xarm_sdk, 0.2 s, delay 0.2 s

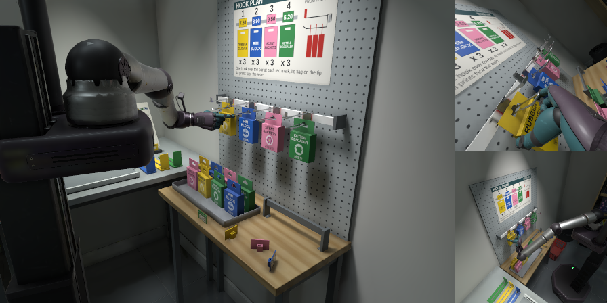R 533 541 353, 97 25 -1, 25 -97 1, 56, tips 15 -2 125, 14 93 126, 7 45 63, -10 43 56, -22 42 51. Base. Camera 84 -668 606, 34 89 -31, 93 -35 0
arm.set_servo_cartesian([532.7, 541.1, 353.0, 127.8, -89.0, 66.5])
arm.set_gripper_position(496)
arm.move_thumb(15.0, -2.0, 124.7)
arm.move_index(14.4, 93.0, 125.8)
arm.move_middle(6.6, 45.1, 62.7)
arm.move_ring(-10.1, 43.2, 55.7)
arm.move_little(-21.9, 42.0, 51.1)
base.move(0.0, 0.0, 0.0)

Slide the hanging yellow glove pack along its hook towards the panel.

arm.set_servo_cartesian([533.9, 541.8, 349.9, 126.5, -89.0, 67.8])
arm.set_gripper_position(359)
arm.move_thumb(14.0, 7.0, 125.7)
arm.move_index(14.9, 83.3, 126.8)
arm.move_middle(6.7, 44.6, 62.9)
arm.move_ring(-10.4, 42.7, 55.8)
arm.move_little(-21.4, 41.4, 51.2)
base.move(-0.1, 0.1, 0.0)
